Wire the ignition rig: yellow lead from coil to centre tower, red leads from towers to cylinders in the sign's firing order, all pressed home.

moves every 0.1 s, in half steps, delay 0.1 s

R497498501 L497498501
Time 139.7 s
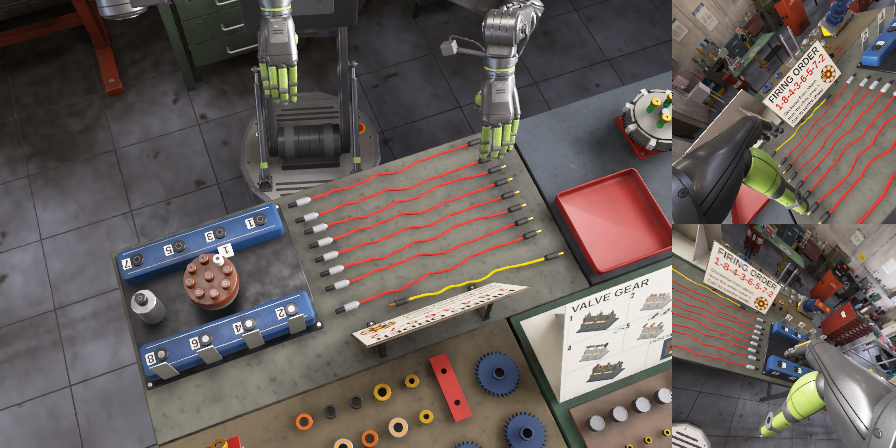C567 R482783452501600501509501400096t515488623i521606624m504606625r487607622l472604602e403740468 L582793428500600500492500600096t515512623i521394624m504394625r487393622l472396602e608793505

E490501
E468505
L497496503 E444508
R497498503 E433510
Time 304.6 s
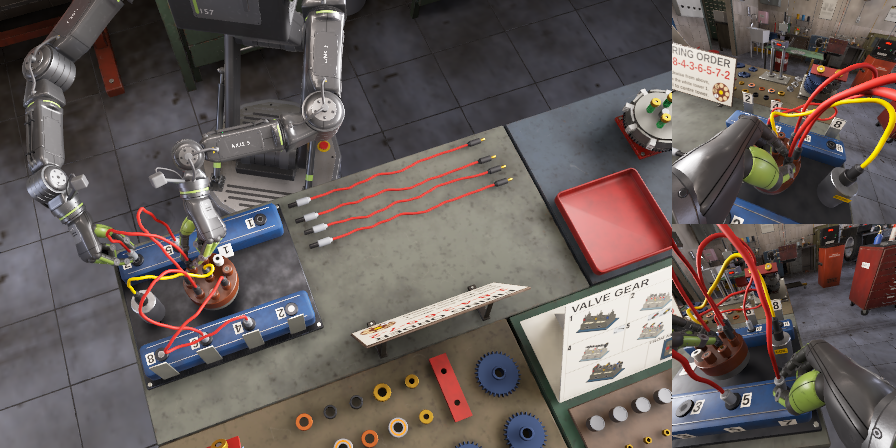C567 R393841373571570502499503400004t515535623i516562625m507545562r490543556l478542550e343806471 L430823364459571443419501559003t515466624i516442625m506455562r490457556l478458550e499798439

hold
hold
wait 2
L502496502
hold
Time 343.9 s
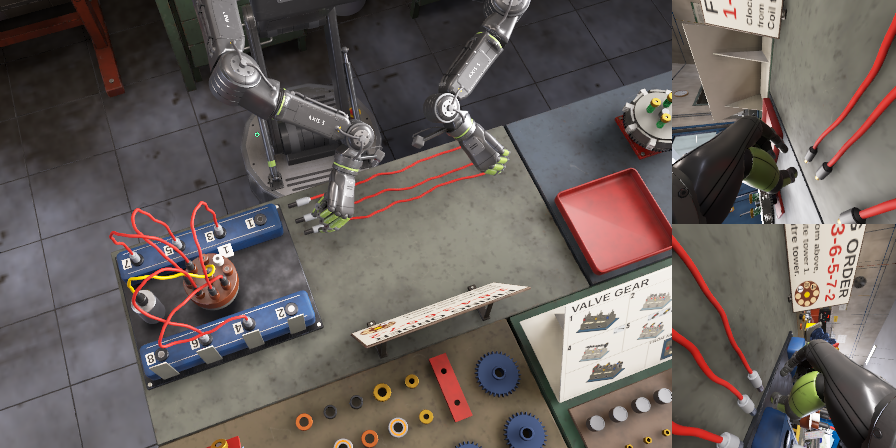C567 R499853401434571474537500407016t515525624i515568626m507544575r490540566l479539559e453782450 L605849441565571527462500592013t515473625i515433625m507457574r490460566l478461560e603795515

hold
hold
hold
R501520506 L494518499
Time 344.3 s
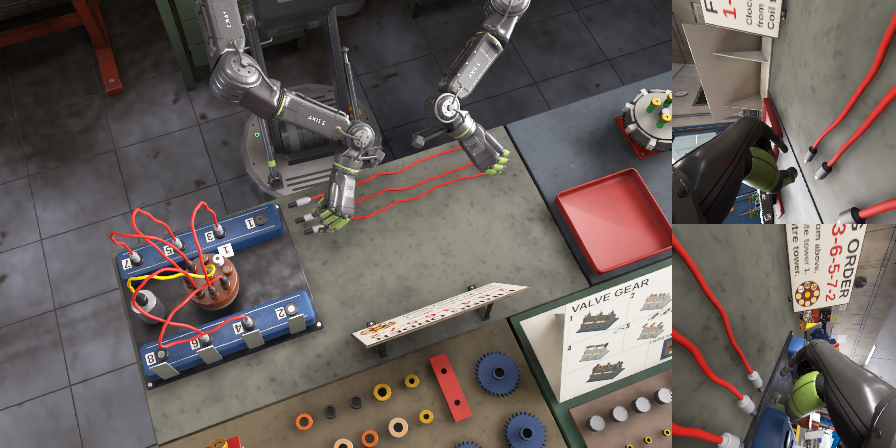C567 R499853401434571474537500407016t515525624i515568626m507544575r490540566l479539559e453782450 L605850442565571527462500593013t515473625i515433625m507457574r490460566l478461560e603796515

R503544507500502500500 L493542496
R503550507 L493548496
R500540502498502500500 L494540499
R498530502 L496528501
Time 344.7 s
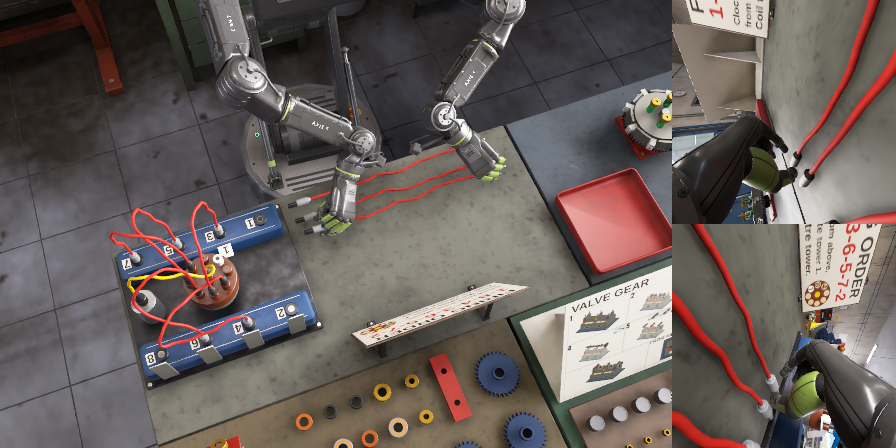C567 R499862402434571475536500407016t515525624i515568626m507544575r490540566l479539559e456788451 L604858441565571527462499592013t515473625i515433625m507457574r490460566l478461560e601799514

R497520504 L495520503
R497510504 L497510504t500501500
L497508504500502500500
Rt502499501e494512501 Lt501502500
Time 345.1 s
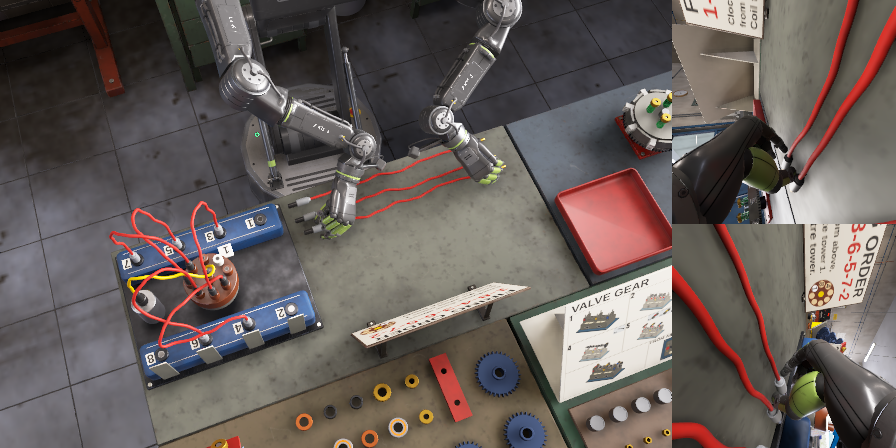C567 R500865402434570474536499407014t513527624i514569626m507544575r490540566l479539559e457791452 L604861440566571526462501592012t514471624i515433625m507457574r490460566l478461560e600802513

Ri501499500 Lt502503500
Rt503499501
Rt504498501
hold
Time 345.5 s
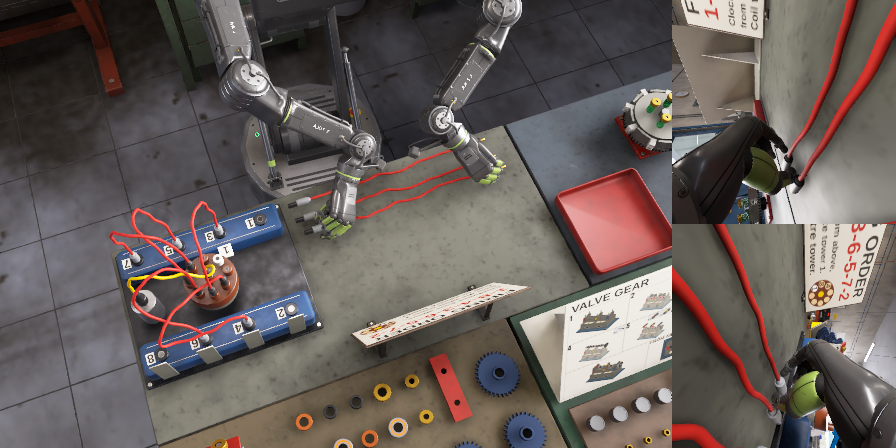C567 R500865402434570474535499406015t513526624i515568625m507544575r490540566l479539559e457792452 L604861440566571526462501593013t514473624i515434625m507457574r490460566l478461560e600802513

hold
Rt505498501 Lt503502501
Rt504505501i501494500 Lt502497501i501504501
R497504504t503505500 L497504504
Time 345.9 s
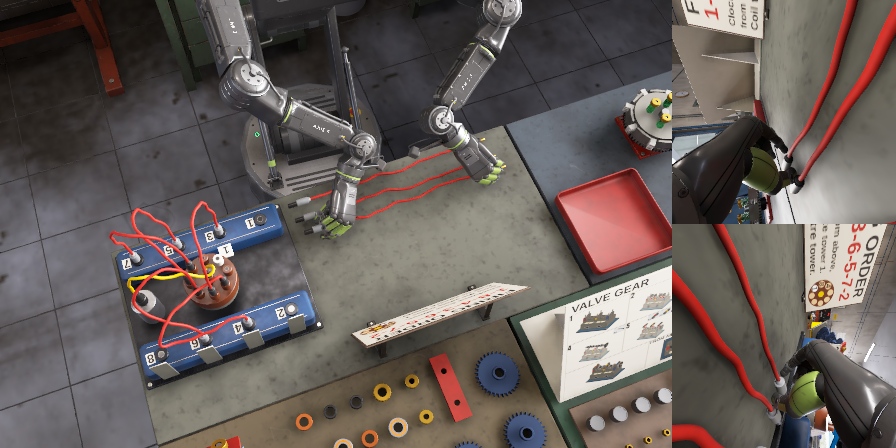C567 R500865402434570474535499406015t513526625i515568626m507544575r490540566l479539559e457792452 L604861440566571526463501593013t514473624i515434625m507457574r490460566l478461560e600802513

R495502503t502507500 L497500504t501495500i501505500
Rt502508499i501492499 Lt501494499i501509499
R495502503t502507499 Lt500494500i501509499
Rt501506500i501492500 Li501509499
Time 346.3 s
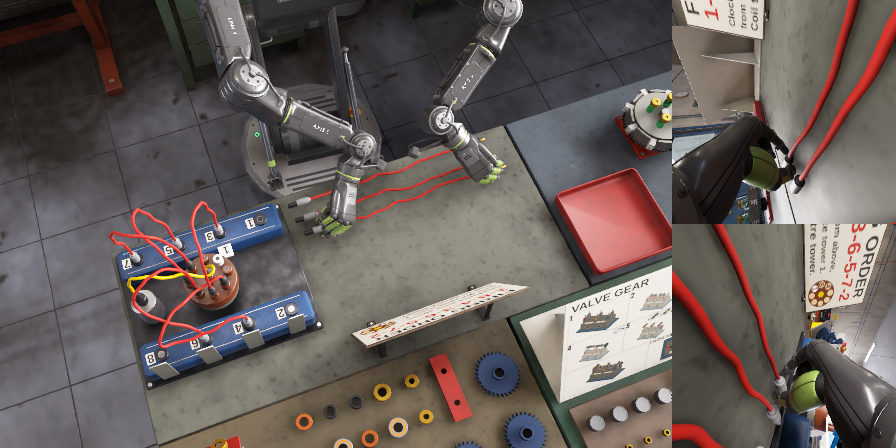C567 R500864402434570474536499407006t514533625i515564626m507544575r490540566l479539559e456792452 L604860440566571526463501593006t515468624i515437626m507457574r490460566l478461560e600802513

Rt501500500 Lt500501500i501509499
Rt501503499i501494498m500500499 Lt501498499i501505498
Rt502508497i502490496m500500497r500500498l500501498 Lt501493498i501509497m500500499r500500499l501500499
Rt502511496i502488495r500500497l501500497 Lt501487496i502512495m500500497r500500497l501500497
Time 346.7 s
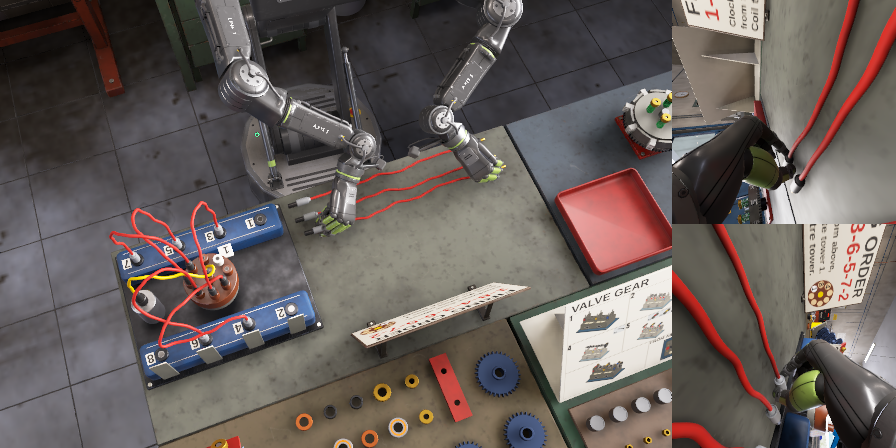C567 R500864402434570474536499407004t514534625i515562626m507544574r490540566l479539559e456792452 L604860440566571526463501593004t515467625i515441626m507457574r490460566l478461560e600802514

R497502504m500500497l501501497 Li502512496
R495494503503500496500t502513496i503486495m500500497r500500497l501501497 L497494504502500502500t501487496i502515495m500500497r500500497
R489456504507500485500t503520493i504479492m500500497r500500497l500500498 L487456502497500514500t502481493i504522492m500500497r500500497l501499497
R481412502510500473500i503480493m500500497l500500498 L478410498490500527500i504521492m500500497e525458519
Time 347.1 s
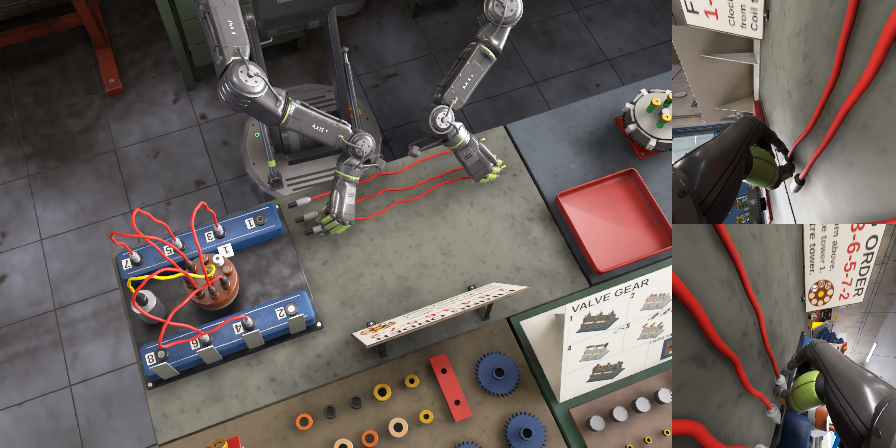C567 R499864402435572475536500407003t515535624i516561625m507544570r490540562l479540556e455791452 L604860440565572526463500593002t515465624i516441626m507457571r490460563l479461557e600801514

R475392501511502466500t502517494i502482494m500500497r500500497l500500498 L469388494487502534500t502483494i503518493m500500497r500500497e526450522
R477398503514502464500t502519493i503480493m500500497l500501498 L464398495488502536500t502485495i501516494m500500497r500500497l500500498e521456519
R481406504514502464500t502521492i504478491m500500497r500501497l500501498 L463406492488502536500t502490497i500511496m500500497l500500498
R483410503514502462500t502519493i503480492m500500497l500501498e420458502 L465410491486500536500i501511496m500500497r500499497l500500498
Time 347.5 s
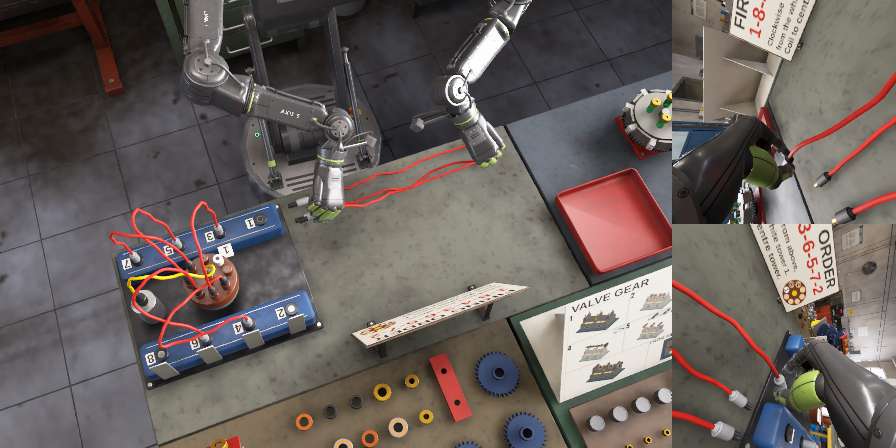C567 R496843402455588482535499406002t515535624i517561626m507544567r491540559l479540553e438779448 L596839439545588518464499593002t514466624i516442626m507456567r490460559l479460554e606792519

R483412503514500462500t502512496i501487495m500500497e427462506 L465412491486500536500m500500497l500499498
R483412503512502464500t502510497i501489497r499501499 L461412490488502536500m500499498
R485412505512502464500m500501498r499501499l500501499 L459412490488502536500
R489412506514502464500 L457414489486502536500m500499499r499499499l500499499
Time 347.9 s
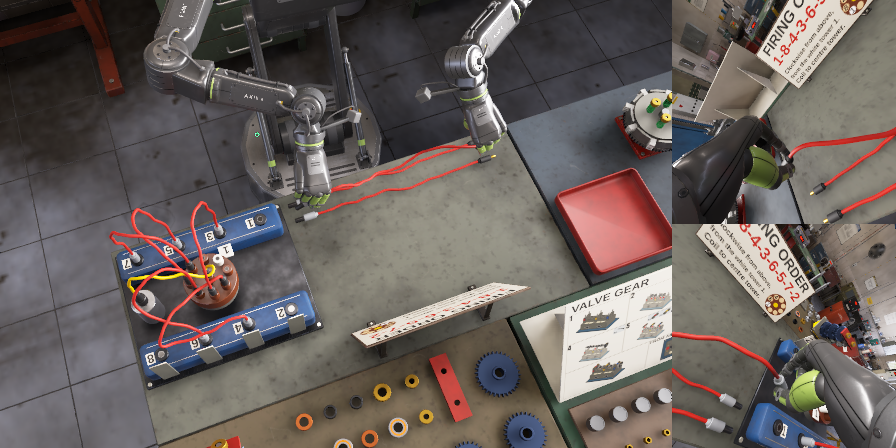C567 R494825402480598491533498406003t514535624i516561626m507544563r490541557l478541552e421771449 L587821436520598509466498594002t514466624i516442626m507456564r491459557l479459551e608786521

R491412506514500462500r500501499 L455414489486502536500
R493414507514500462500e456486513 L455414489488502536500
R494414507512502464500e460486514 L451418488488502536500t503489497r500498499
R496416509512502464500e467488514 L450420486486500538500
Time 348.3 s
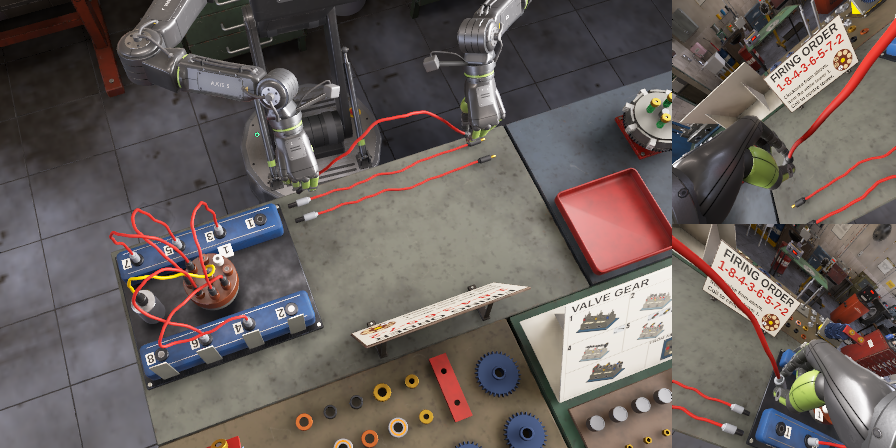C567 R493806403508600501532498405004t514535624i515561626m507545562r490542556l478542551e410768452 L577803433493600500468498595003t515466624i516442626m507455563r490459556l478458551e608783521

R498424510512502464500 L448428485486500538500
R500432510512500464500 L446436485488502536500
R504442511514500462500 L444444484486502536500e491496482
R506450511514502464500 L442452482486502536500e493500486
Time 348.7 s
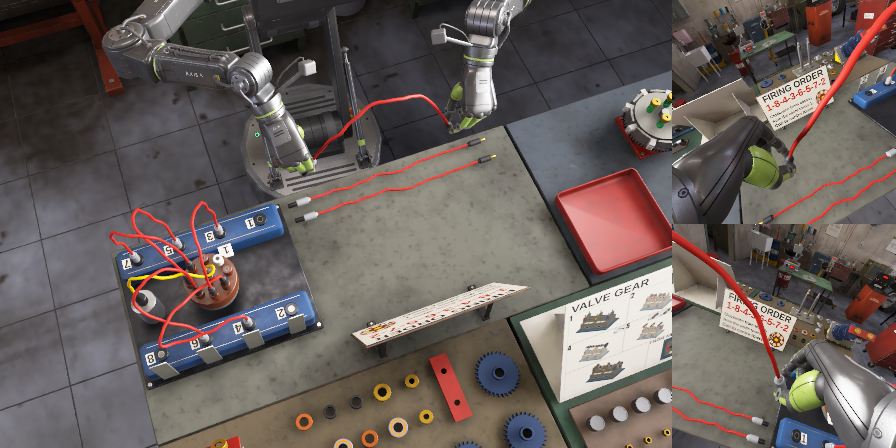C567 R494790405534594509530498405004t514535624i515561626m507545562r490542556l478542551e403766454 L564788429466594491470498595003t516466624i516442626m507455563r490457556l478458550e606781518

R507454514512502464500 L440458482486502536500
R509458516512500462500 L438464483488502536500
R509462514512500464500 L436468483486502536500t501488496
R510466512511502466500 L442470484487502534500
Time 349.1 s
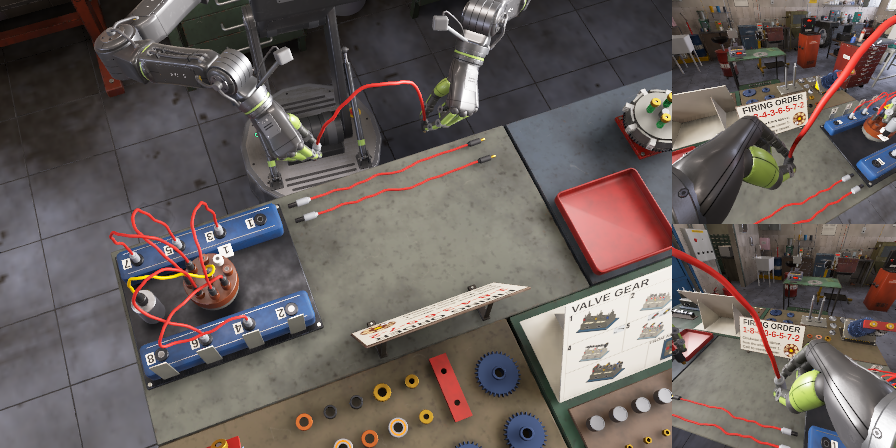C567 R497780408558579517529499404004t514535624i515561626m507545562r490542556l478542551e398769456 L550780425442580484471499596003t516466624i516442626m507455563r490457556l478458550e604782515

R506480509508502479500 L465480491491500523500
R503492507504500493500 L488492498
R501496504
hold
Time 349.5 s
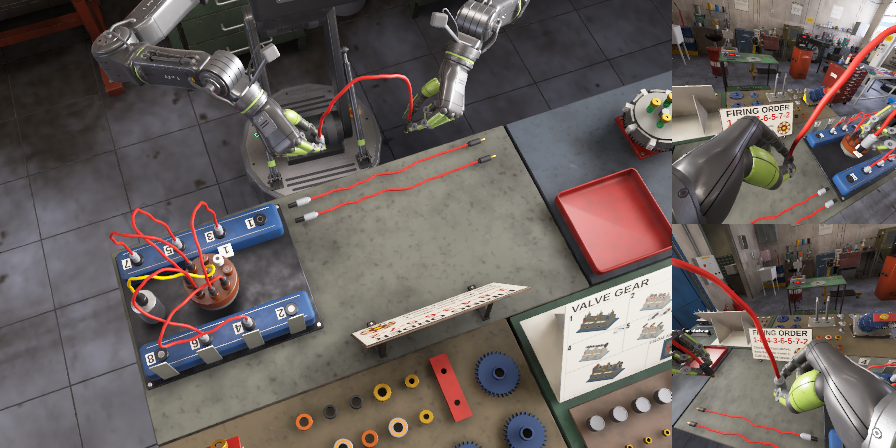C567 R498776409568571520528500404004t514535624i515561626m507545562r490542556l478542551e396772457 L544776422432571480472500596003t516466624i516442626m507455563r490457556l478458550e603785513

hold
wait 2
R501500504 L502500502
Lt500489497
hold
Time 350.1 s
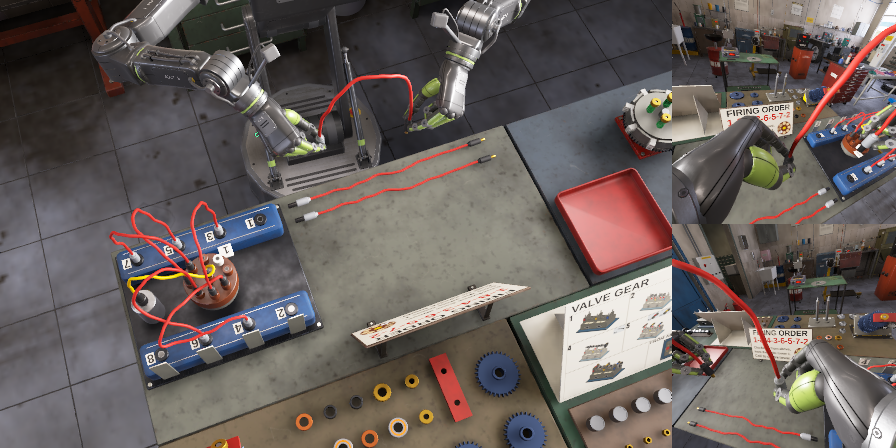C567 R498777409568571520528500404004t514535624i515561626m507545562r490542556l478542551e396772457 L544777422432571480472500596003t516466624i516442626m507455563r490457556l478458550e603785513

hold
hold
hold
hold
B506496495
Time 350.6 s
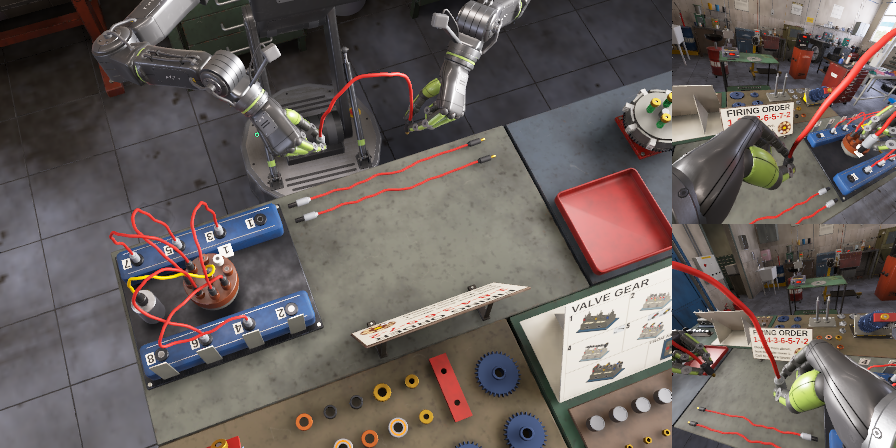C567 R499777409568571520528500404004t514535624i515561626m507545562r490542556l478542551e396772457 L544777422432571480472500596003t515466624i516442626m507455563r490457556l478458550e603785513

B517488485
R497500495 L496500497 B529480474
B537473466
B543468461
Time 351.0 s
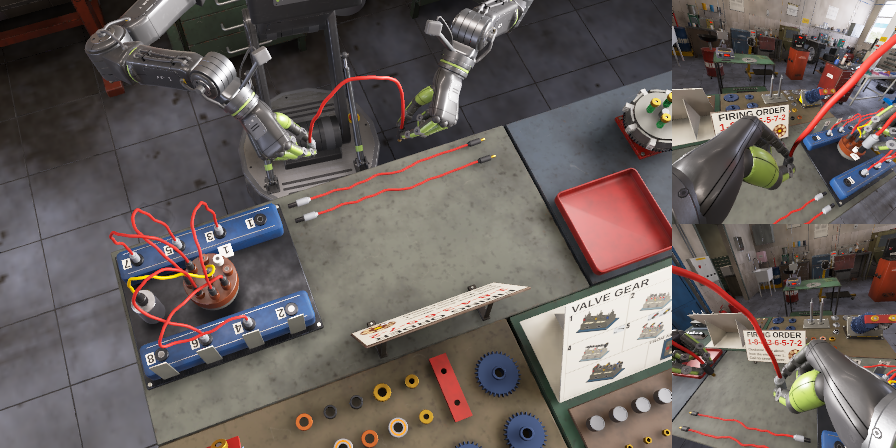C567 R492776404568571517524500403004t514535624i515561626m507545562r490542556l478542551e390772453 L538776415431570482475501597003t515466624i516442626m507455563r490457556l478458550e598785500

B546465459
B546466459
B541470463
B533476470
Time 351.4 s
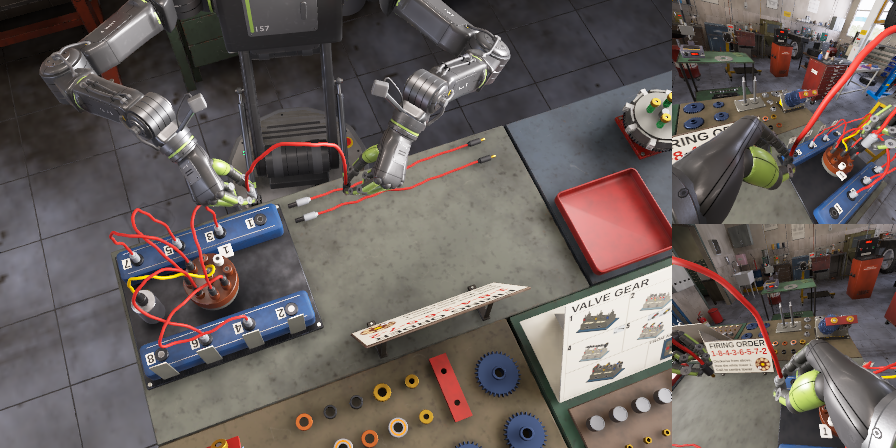C567 R463777378570571509512501401004t514535624i515561626m507545562r490542556l478542551e369772442 L510777384430571491488500599003t515466624i516442626m507455563r490457556l478458550e583785464

B523483479
B512491488
hold
hold
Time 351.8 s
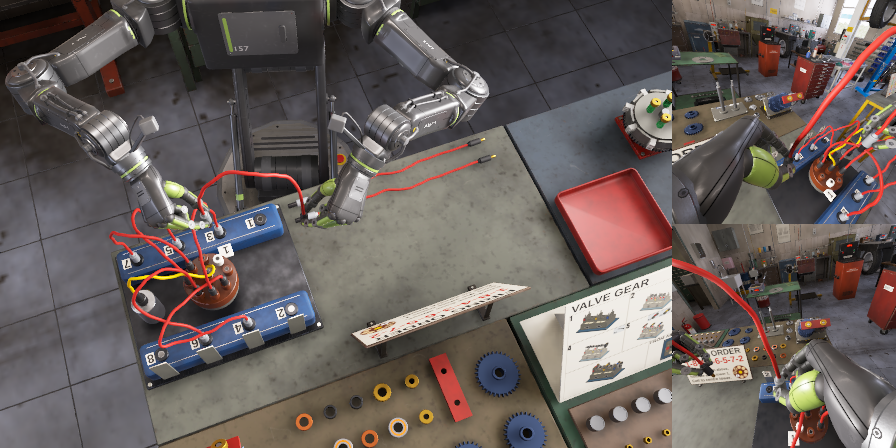C567 R446777368571570504506501400004t514535624i515561626m507545562r490542556l478542551e357772438 L493777370430571496494500600003t515466624i516442626m507455563r490457556l478458550e572785446

hold
hold
hold
hold
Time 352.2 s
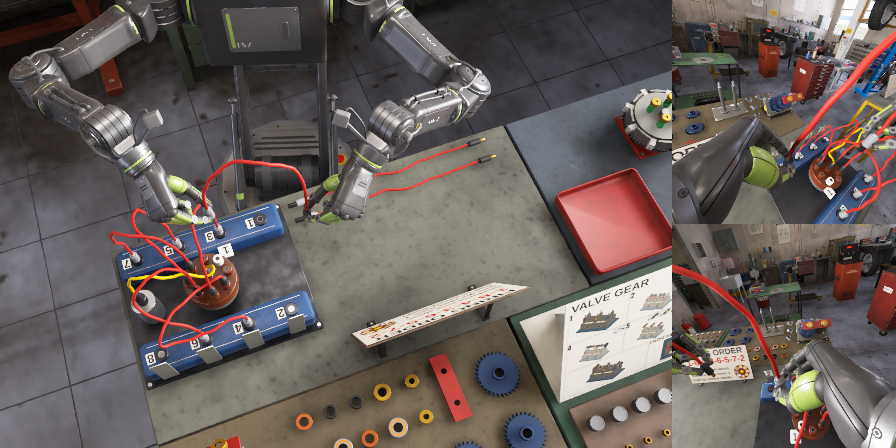C567 R448776370570571504506500400004t514535624i515561626m507545562r490542556l478542551e358772438 L495776372429571496494500600003t515466624i516442626m507455563r490457556l478458550e572785446

hold
hold
hold
hold
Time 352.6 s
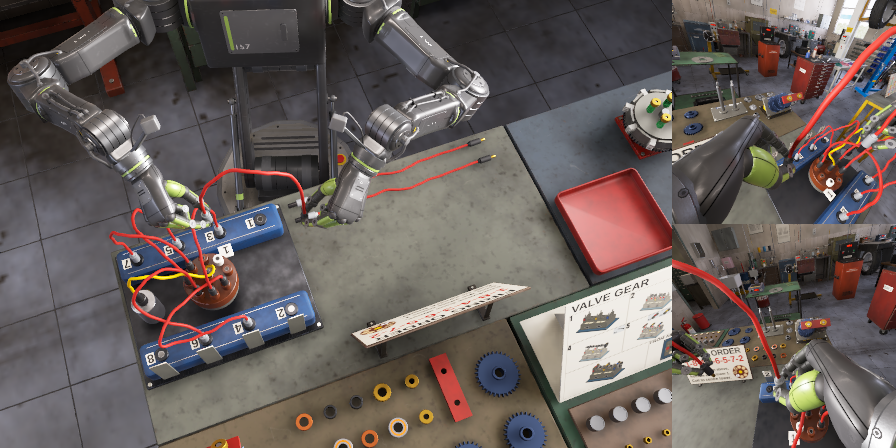C567 R447777368571571504506500400004t514535624i515561626m507545562r490542556l478542551e358772438 L494777371429571496494500600003t515466624i516442626m507455563r490457556l478458550e572785446

hold
R504500498500502500500 L504500500500498500500
R520500491500516500500 L526498493500490500500
R540498483500530500500 L552498487500480500500
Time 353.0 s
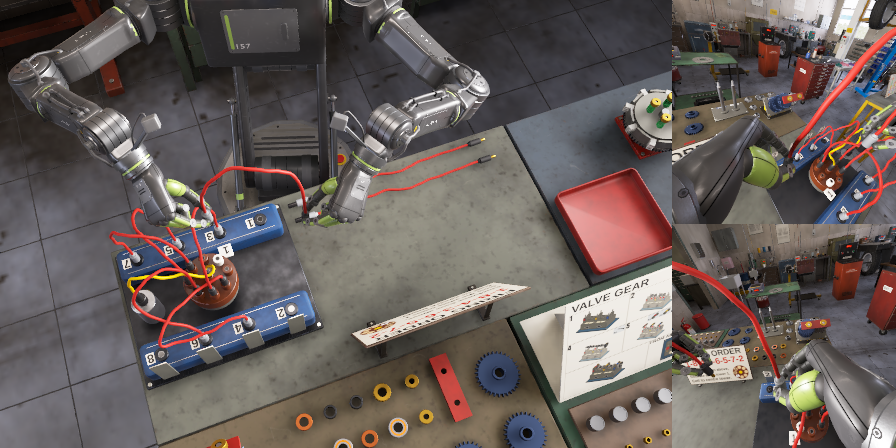C567 R447777368571571504505500400004t514535624i515561626m507545562r490542556l478542551e358772438 L495777371429571495494500600003t515466624i516442626m507455563r490457556l478458550e572785446

R551496479498536502500t501512497i502487496r500501500 L568498484500474500500
R555496477498538502500 L570500482500472500500
R553498477500538500500 L567498480500472500500
R551498475500538500500t502511497i502488496 L563498480500472500500
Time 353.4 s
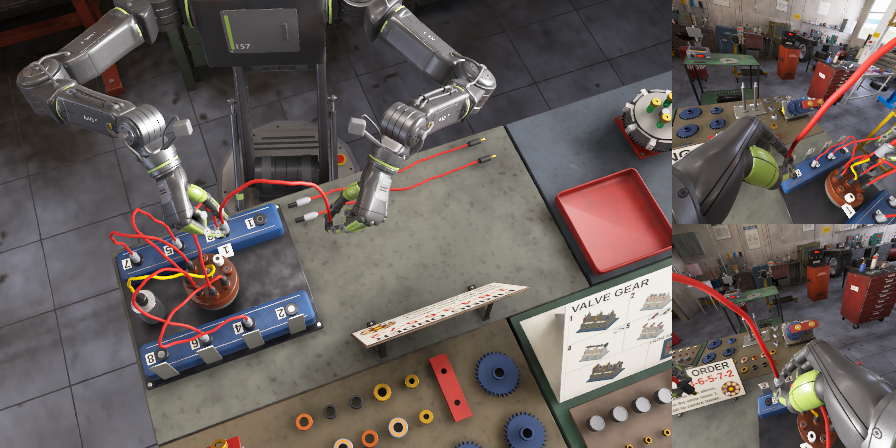C567 R457777363569571487481500402004t514535624i515561626m507545562r490543556l478542551e366768432 L507777367431571483477500597003t515466624i516442626m507455563r490457556l478458550e576785450

R549498475498538500500 L562498482500474500500
R549498477498538500500 L564500482500474498500
R549502477498538500500 L562500482500474498500
R551504477498538500500t502512496i502487496e595478477 L562502482500472500500e510494512
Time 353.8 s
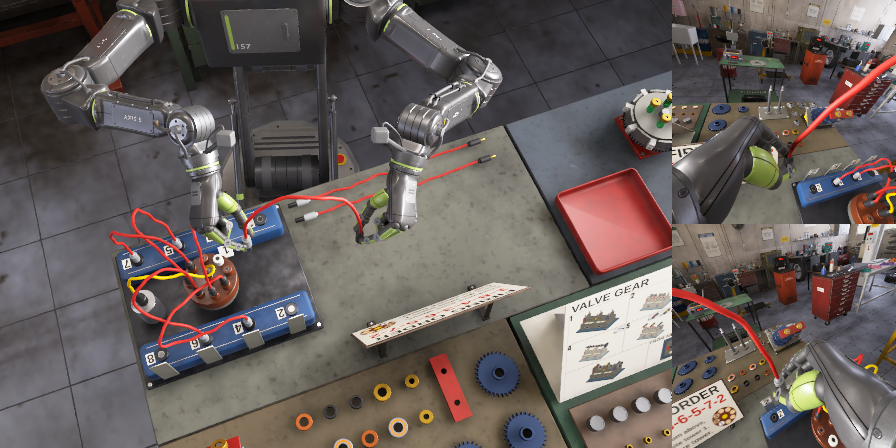C567 R468777356563571468455500411004t514534625i515561626m507545562r490543556l478542551e382763426 L521777361436571470458500591003t515466624i516442626m507455563r490457556l478458550e579785453

R551510475498538500500t502514495i503485495 L561510480500472500500t502488496i502510497
R549520475498538500500t502512496i502488496 L561518480500474500500
R543546479500534500500t502514496i502485495 L554538485500476500500
R534570483500526500500t501511497i501489496 L542554487500480498500
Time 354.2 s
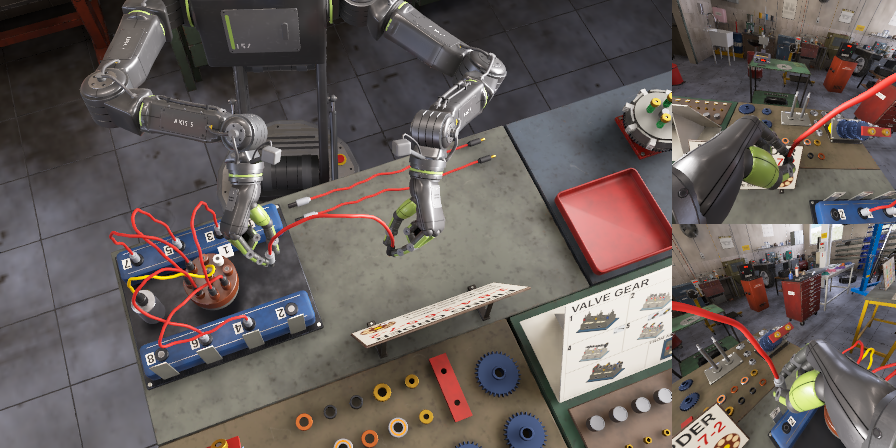C567 R479780350551571452432499427003t514535624i516561626m507545562r490543556l478542551e402760422 L536780356443570458441499580003t515466624i516441626m507455563r490457556l478458550e581785456

R518588490500516500500e544540493 L520568493
R502602496e516548492 L504578500
R494606500e500554492 L496582504
R496604502e500556494 L496580506
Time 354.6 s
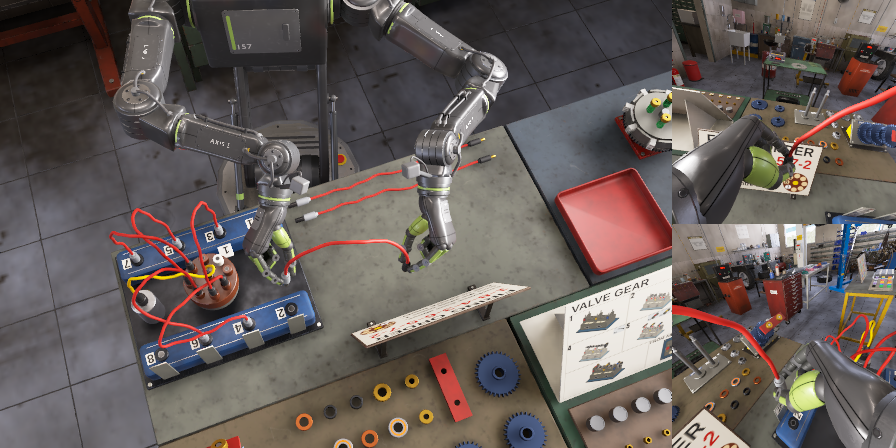C567 R484799347544571446423499436004t514534625i515561626m507545562r490543556l478542551e412768420 L542795354447571453434500575002t515465624i516441626m507455563r490457556l478458550e583791459

R498602502e504558496 L496578506
R500594502e506552498 L498566504
R498584500e508546500 L498544502e500514506
R496576502e510544502 L498526502e500506502
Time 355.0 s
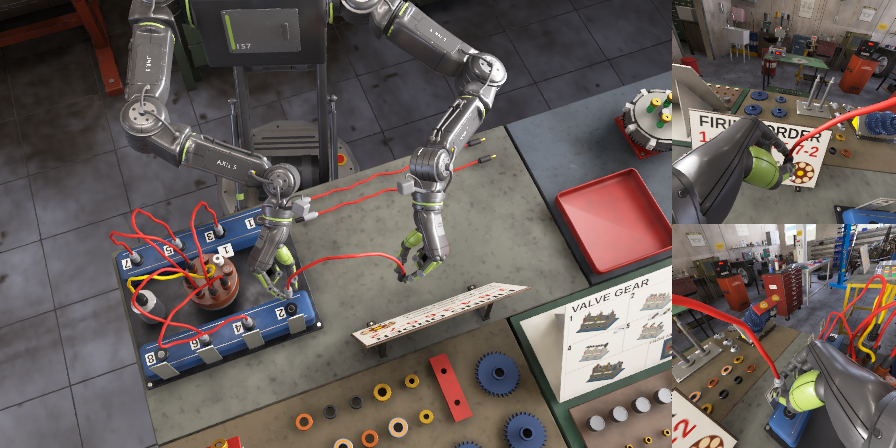C567 R484821347544571446423499436004t514534625i515561626m507545562r490543556l478542551e412780419 L542811354447571453434500575002t515465624i516441626m507455563r490457556l478458550e584796463

R496560502498500500500e510536502
R496544502e510528502
R498522502 L498496502
hold
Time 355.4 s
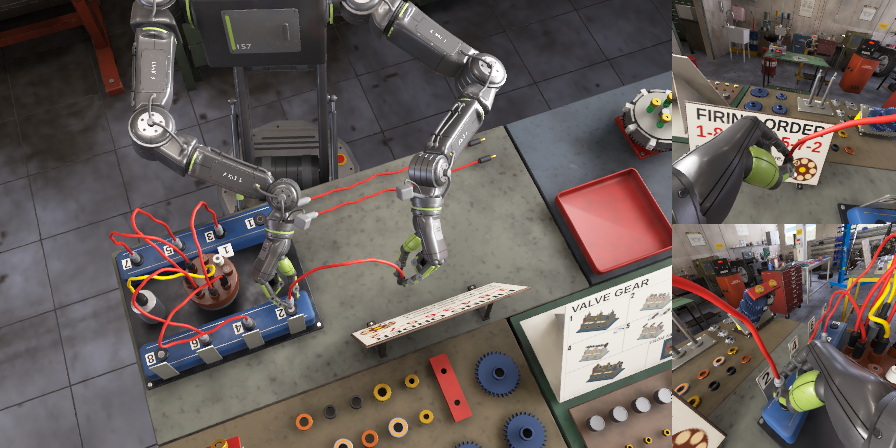C567 R484835347544571445423499436004t514534625i515561626m507545562r490543556l478542551e413787419 L542815354447571453434500575002t515465624i516441626m507455563r490457556l478458550e585797464

hold
hold
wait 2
R494496502 L496496502
L494494502
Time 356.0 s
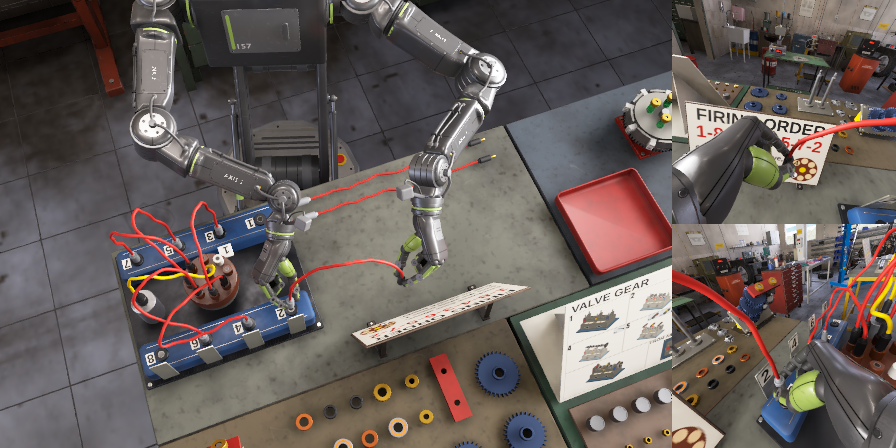C567 R484836347544571445423499436004t514534625i515561626m507545562r490543556l478542551e414788419 L542815354447571453434500575002t515465624i516441626m507455563r490457556l478458550e585797464

hold
hold
hold
R500500506
R502506510
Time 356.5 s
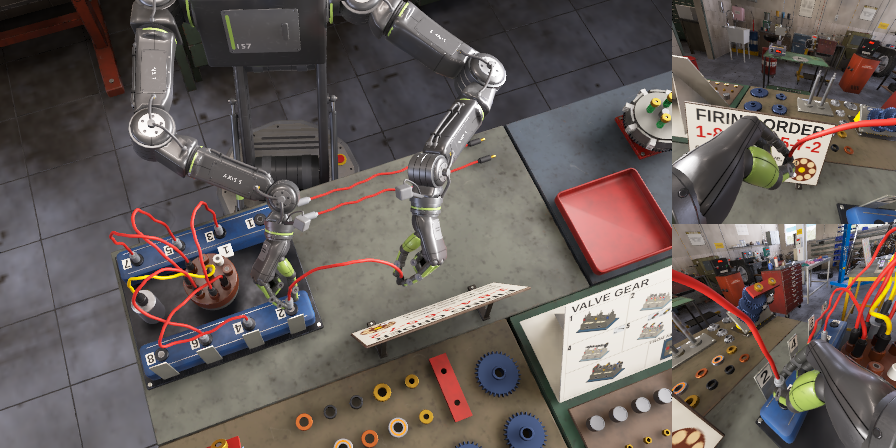C567 R484836347544571445423499436004t514534625i515561626m507545562r490543556l478542551e413788419 L542815354447571453434500575002t515465624i516441626m507455563r490457556l478458550e584797463

R502512508
R500514504
R498512502
R498506502
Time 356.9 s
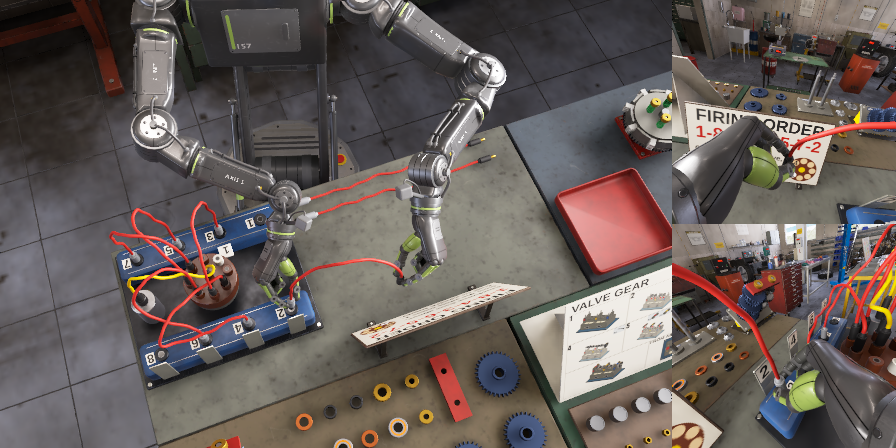C567 R485838348544571445423499436004t514534625i515561626m507545562r490543556l478542551e414789419 L542815354447571453434500575002t515465624i516441626m507455563r490457556l478458550e584797463

R498504502
R496504502
R496504502e502518502
R496504502e504522502
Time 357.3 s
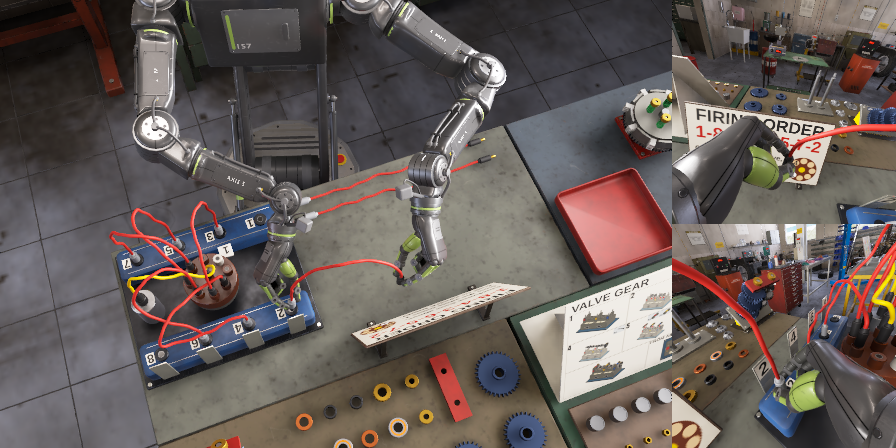C567 R485840348545571445423499436004t514534625i515561626m507545562r490543556l478542551e414791420 L542815354447571453434500575002t515465624i516441626m507455563r490457556l478458550e584797463

Re504514502
R498496502t503512496
hold
hold
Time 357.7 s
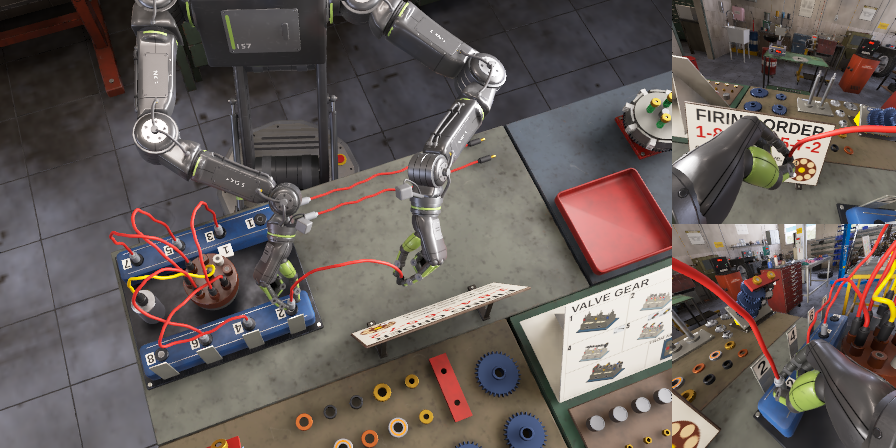C567 R484841348544571445423499436004t514534625i515561625m507545562r490543556l478542551e414793420 L542814354447571453434500575002t515465624i516441626m507455563r490457556l478458550e584797463

hold
R496506502t502513496i502487496
R496516502t502517494i503483494
R496526504t502518494i503482494
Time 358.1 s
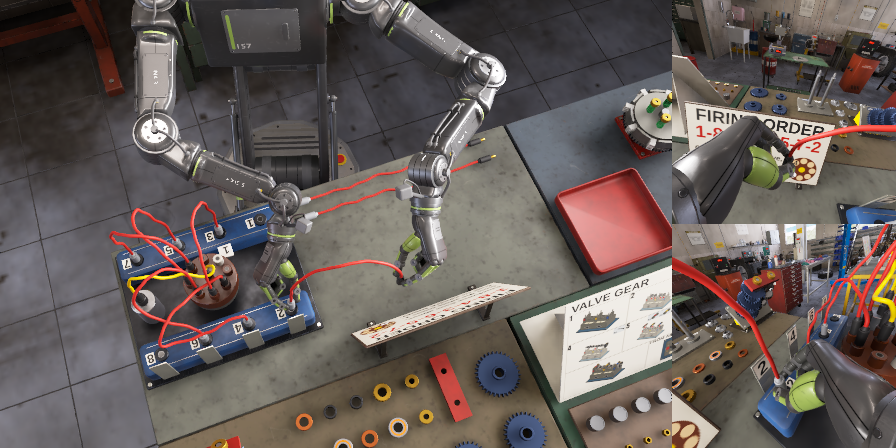C567 R484841348544571445423499436003t515535624i515561626m507545562r490543556l478542551e414794420 L542815354447571453434500575002t515465624i516441626m507455563r490457556l478458550e584797463

R500534508t501520493i503480493
R504536510t502523491i504477491
R506534512t502526489i505473488
R506532506t502529487i505469485e510528508
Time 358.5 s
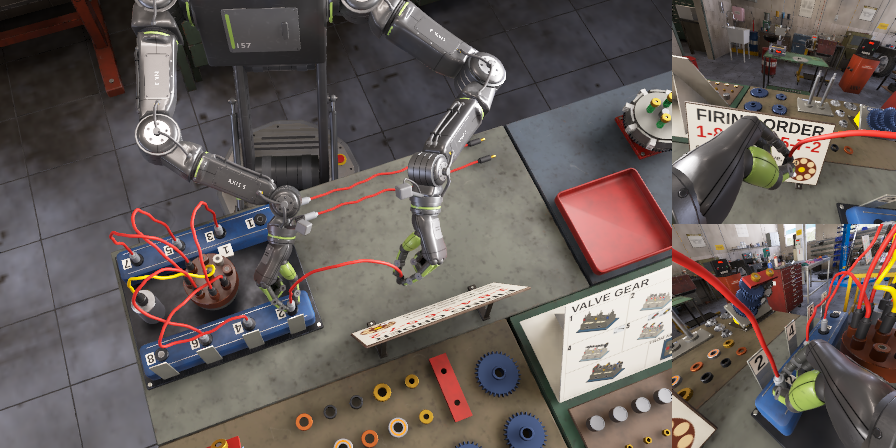C567 R484845348544570444423498436002t517536624i517561626m507545562r490543556l478542551e414796421 L542814354447571453434500575002t515465624i516441626m507455563r490457556l478458550e584797463

R504528498t500531485i501465482e508530508
R496530500506498502500t502533482i506462479
R492522504i507463480 Lt501490497i501512496
R492522510t502534482
